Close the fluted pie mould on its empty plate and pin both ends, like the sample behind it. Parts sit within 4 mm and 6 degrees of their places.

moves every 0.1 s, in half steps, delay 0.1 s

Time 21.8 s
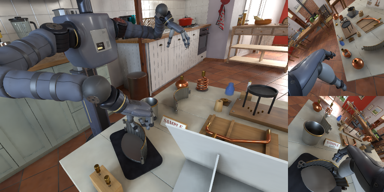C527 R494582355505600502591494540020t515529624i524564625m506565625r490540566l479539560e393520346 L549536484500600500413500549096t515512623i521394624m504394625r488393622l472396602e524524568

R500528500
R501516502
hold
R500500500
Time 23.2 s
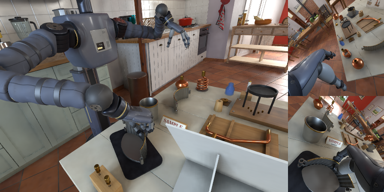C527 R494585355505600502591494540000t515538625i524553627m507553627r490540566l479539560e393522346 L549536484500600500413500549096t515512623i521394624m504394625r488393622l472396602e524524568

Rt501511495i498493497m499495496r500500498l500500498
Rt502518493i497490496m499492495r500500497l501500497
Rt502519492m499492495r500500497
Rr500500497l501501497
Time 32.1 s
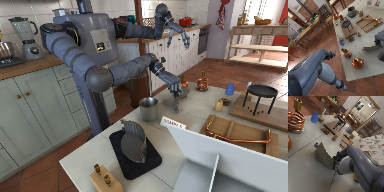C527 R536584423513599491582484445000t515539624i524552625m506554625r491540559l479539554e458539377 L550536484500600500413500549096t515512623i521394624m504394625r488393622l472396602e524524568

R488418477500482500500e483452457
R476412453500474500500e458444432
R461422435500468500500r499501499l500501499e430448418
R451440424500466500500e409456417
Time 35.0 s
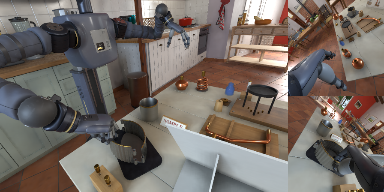C527 R466581342514599507588485545000t515539624i524552625m506554625r490543556l478542551e370510350 L549536484500600500413500549096t515512623i521394624m504394625r488393622l472396602e524524568

R509512503505508496500
R512516504505510496500
R512516504503510497500
R512514504
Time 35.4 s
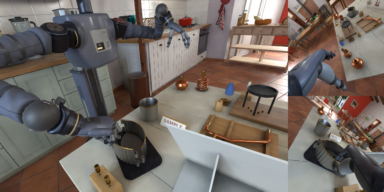C527 R469584343517598509590481538000t515539624i524552625m506554625r490543556l478542551e371511350 L549536484500600500413500549096t515512623i521394624m504394625r488393622l472396602e524524568

R511512507
R513508506
R513502506
R511500507
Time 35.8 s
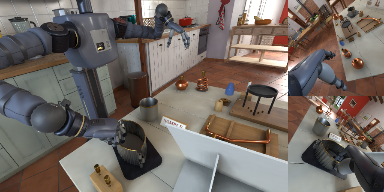C527 R471586345517598509591481538000t515539624i524552625m506554625r490543556l478542551e373513350 L549536484500600500413500549096t515512623i521394624m504394625r488393622l472396602e524524568

R511500507t504518493i497489496
hold
R503500501
hold
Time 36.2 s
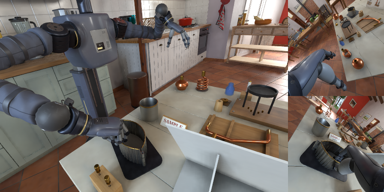C527 R473586345517598509591481538000t515539624i524552626m506554625r490543556l478542551e374513349 L549536484500600500413500549096t515512623i521394624m504394625r488393622l472396602e524524568

hold
Rt502514495i498492497m500494497
Rt501505499i499497499m500498499
Rt500499500i500501500m500501500
Rt500498500i500502500m500502500
Rt500497500i500504500m500503500
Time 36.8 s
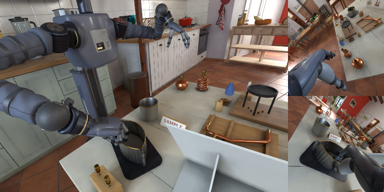C527 R473586345517598509591481538002t515537624i524554626m506556625r490543556l478542551e374513349 L549536484500600500413500549096t515512623i521394624m504394625r488393622l472396602e524524568

Rt500496500i500505500m500504500
Rt500494500i500508500m500506500r500498504l500499504
Rt500496500m500504500r500499504l500499503
Ri499504500r500498507l501498505
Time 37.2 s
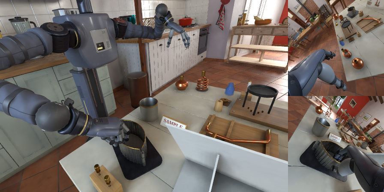C527 R473586345517598509591481538014t515532624i524561626m506561625r490542559l478541553e374513349 L549536484500600500413500549096t515512623i521394624m504394625r488393622l472396602e524524568

Rr500499504l500500503
Rr500500503l500501503
Rr500500502l500500502
Rr500500502l500500502
Rr500500502
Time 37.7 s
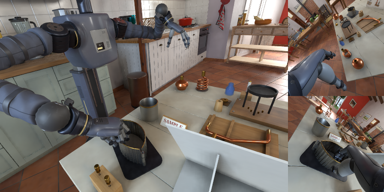C527 R473586345517598509591481538016t515531624i523562626m506562625r490541565l478540558e374513349 L549536484500600500413500549096t515512623i521394624m504394625r488393622l472396602e524524568

Rr500500502l501500501
R500496500t500496500i500504500m500504500r500499501
R500470500m500505500
R499440496l500499501
R492422475501502502500
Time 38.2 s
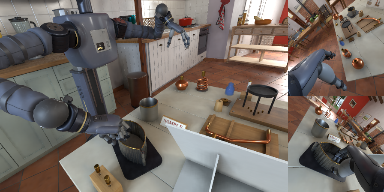C527 R473579345517598509591481538023t515528624i523566626m506566625r490540566l479540559e372511350 L550536484500600500413500549096t515512623i521394624m504394625r488393622l472396602e524524568

R483422451499504504500
R478434427497504503500
R473450414497504505500
R470464411496504506500
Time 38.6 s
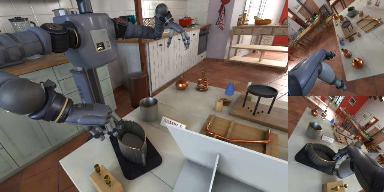C527 R468565330514599507592484535024t515527624i523566626m506567625r490540566l478539560e371509350 L549536484500600500413500549096t515512623i521394624m504394625r488393622l472396602e524524568

R472480417494506506500e515498493
R478508442496506506500e515500493
R488530470497504505500e511504494
R496526489e507502496
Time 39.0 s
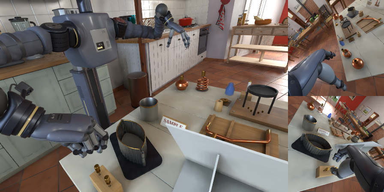C527 R463565317510599504594489532024t515527624i523566626m506567625r490540566l478539560e373509349 L549536484500600500413500549096t515512623i521394624m504394625r488393622l472396602e524524568

hold
hold
hold
R498524501
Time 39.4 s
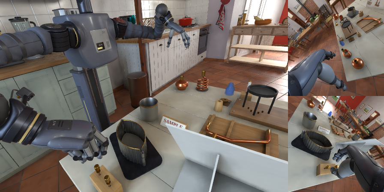C527 R463566317510599504594489532024t515527624i523566626m506567625r490540566l478539560e373509349 L549536484500600500413500549096t515512623i521394624m504394625r488393622l472396602e524524568

R500548500
R500554500
R500546500
R500526500
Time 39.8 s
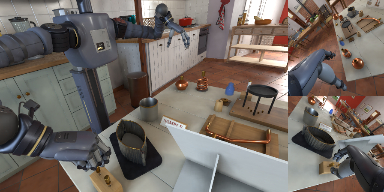C527 R463577317510599504594489532024t515527624i523566626m506567625r490540566l478539560e375511349 L549536484500600500413500549096t515512623i521394624m504394625r488393622l472396602e524524568

hold
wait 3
Rt500506500i500494500m500495500
hold
Rt500506500i500493499m500495500
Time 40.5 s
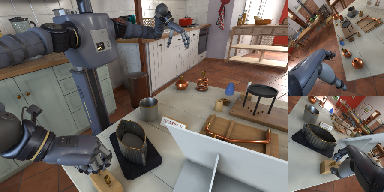C527 R463578317510599504594489532019t515530625i523563626m506564625r490540566l478539560e375511349 L549536484500600500413500549096t515512623i521394624m504394625r488393622l472396602e524524568

Rt500505500i500493499m500495500
Rt500504500i500494500m500495500
Rt500505500i500495500m500495500
Rt500500499i500501500m500495500
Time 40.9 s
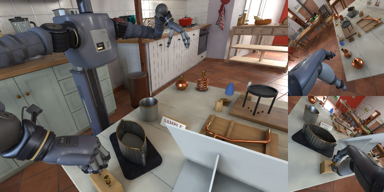C527 R463578317510599504594489532007t515535625i524556626m506558625r490540566l478539560e375511349 L549536484500600500413500549096t515512623i521394624m504394625r488393622l472396602e524524568

Rt501503499i500498499m500499499
Rt501507497i499495498m500498498r500500499l500500499
Rt501510497i499494498m500498498r500500497l501500497
R501500502
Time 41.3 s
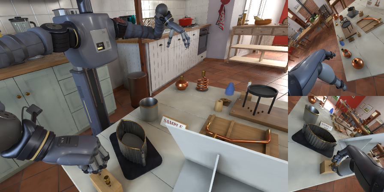C527 R463578317510599503594489532005t515536624i524555625m506557625r490540565l478539559e375511349 L549536484500600500413500549096t515512623i521394624m504394625r488393622l472396602e524524568

Rm500497499r500500497l501501497
Rr500500497l501500498
Rr500500497l500500498
Rr500500497l500500498
R500484500
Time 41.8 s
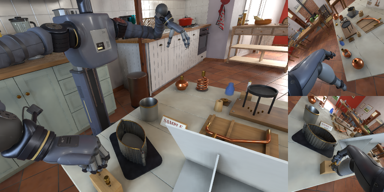C527 R463578317510599504594489532005t515536624i524555625m507557625r490540560l479540555e375511349 L549536484500600500413500549096t515512623i521394624m504394625r488393622l472396602e524524568

R500458500r500501498l500501498
R503430501
R509412503500498500500
R529414511500494500500m499496498r499501499l500501499
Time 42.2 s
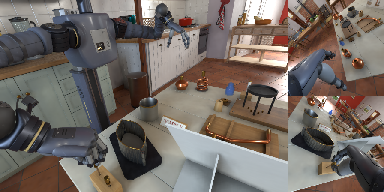C527 R464567317510599503594489532005t515536624i524555625m507557625r490540558l479541553e374509349 L549536484500600500413500549096t515512623i521394624m504394625r488393622l472396602e524524568

R556430521500490500500
R576450531501486502500
R585468535501486502500m500497499r500501499l500500499
R588486536500484500500e573504486
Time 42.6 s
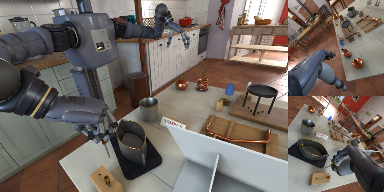C527 R476553322509599504591490540004t515537624i524555625m506556625r490541557l478542552e385510346 L549536484500600500413500549096t515512623i521394624m504394625r488393622l472396602e524524568

R584502535499484498500
R565518529499486498500
R535536518500490500500
R515534508500494500500
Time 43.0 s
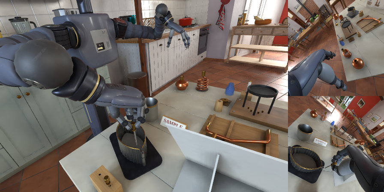C527 R492555329509599505586490550004t515537624i524555625m506557625r490542557l478541551e398512344 L550536484500600500413500549096t515512623i521394624m504394625r488393622l472396602e524524568

R503516503
hold
hold
R500500500
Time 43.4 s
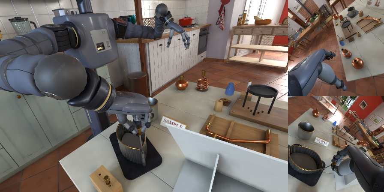C527 R493558330509599505585490551004t515537624i524555625m506557625r490542557l478541551e399513344 L549536484500600500413500549096t515512623i521394624m504394625r488393622l472396602e524524568

hold
hold
R500502500
R501506502498500501500
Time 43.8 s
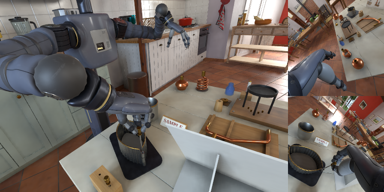C527 R493559330509599505585490551004t515537624i524555625m506557625r490542557l478541551e399513344 L549536484500600500413500549096t515512623i521394624m504394625r488393622l472396602e524524568

R499508503
R499510503498500501500
R498510501496500501500
R500510500
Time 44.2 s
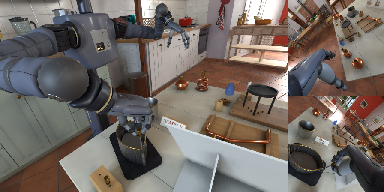C527 R493561330508600503585491552004t515537624i524555625m506557625r490542557l478541551e399513344 L549536484500600500413500549096t515512623i521394624m504394625r488393622l472396602e524524568

R503510501
R504510501
R504510499
R502510499
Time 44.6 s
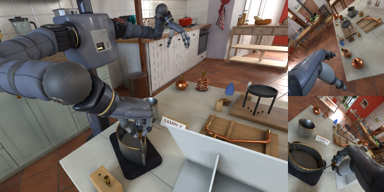C527 R494563330508600503585492552004t515537624i524555625m506557625r490542557l478541551e399514345 L550536484500600500413500549096t515512623i521394624m504394625r488393622l472396602e524524568

R500508500
R498508501
R498510501
R500510500t500507498m500496498r500501500
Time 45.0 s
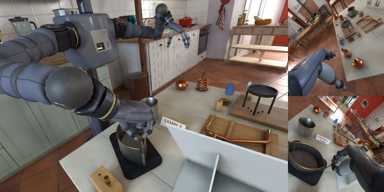C527 R494565330508600503585492552004t515537624i524555625m506557625r490542557l478541551e399515345 L549536484500600500413500549096t515512623i521394624m504394625r488393622l472396602e524524568

R500510500
R500510500
R499510498
R500510500
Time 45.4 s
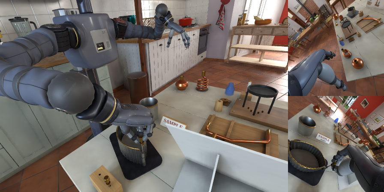C527 R494568330508600503585492552004t515536624i524555625m506556625r490543557l478541551e400516345 L549536484500600500413500549096t515512623i521394624m504394625r488393622l472396602e524524568

R500510500
R500510500
R498510501
R498512501
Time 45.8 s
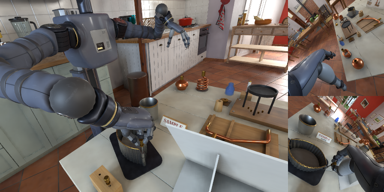C527 R494570330508600503585492552004t515536624i524555625m506556625r490543557l478541551e400517345 L549536484500600500413500549096t515512623i521394624m504394625r488393622l472396602e524524568

R500510500
R500510500
R500510500
R500510500
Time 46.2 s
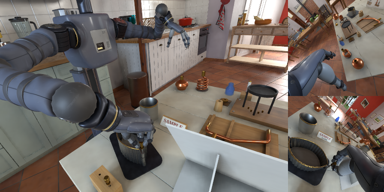C527 R494572330508600503585492552004t515536624i524555625m506556625r490543557l478541551e400518345 L549536484500600500413500549096t515512623i521394624m504394625r488393622l472396602e524524568

R500510500
R500510500
R500510500
R500510500
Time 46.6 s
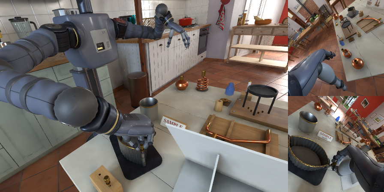C527 R494575330508600503585492552004t515536624i524555625m506556625r490543557l478541551e400518345 L549536484500600500413500549096t515512623i521394624m504394625r488393622l472396602e524524568

R500510500
R500510500
R500510500
R500510500
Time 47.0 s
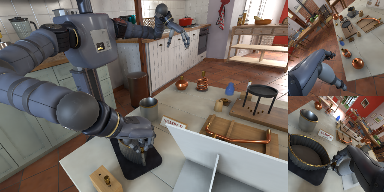C527 R494577330508600503585492552004t515536624i524555625m506556625r490543557l478541551e400519345 L549536484500600500413500549096t515512623i521394624m504394625r488393622l472396602e524524568

R500508500
hold
Rt501509498i499495499r500500499
Rt501510497m500496498
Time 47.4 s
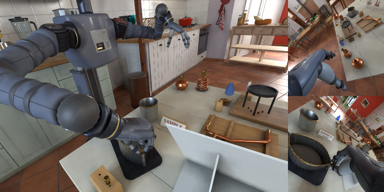C527 R494578330508600503585491552004t515537624i524555626m506556625r490543556l478541551e401520345 L549536484500600500413500549096t515512623i521394624m504394625r488393622l472396602e524524568

Rt501511497i498494498m500495498
Rt501505499i499497499m500497499
Rt500499500i500500499m499500500r500500501
Rt500498500i500502500m500501500
Rt500497500i500503500m500503500
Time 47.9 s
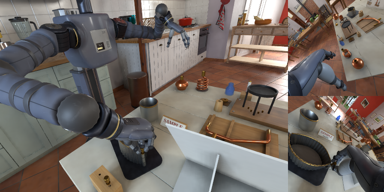C527 R494578330508600503585491552006t514535624i524556625m506557625r490542557l478541551e401520345 L549536484500600500413500549096t515512623i521394624m504394625r488393622l472396602e524524568

Rt500496500i500504500m500504500
Rt500493500i501511500m500509500r500499502l500499501
Ri500509500m500507500r500500503l501497503
Rr500499504l501498505
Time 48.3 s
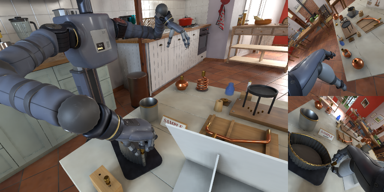C527 R494578330508600503585492552021t514529624i525565625m506565625r490542559l478540552e401520345 L549536484500600500413500549096t515512623i521394624m504394625r488393622l472396602e524524568

Rt501499500i499501500l501499503
Rl500500502
Rr500500502l500500502
hold
Rr500500502
Rr500500502l501500502
hold
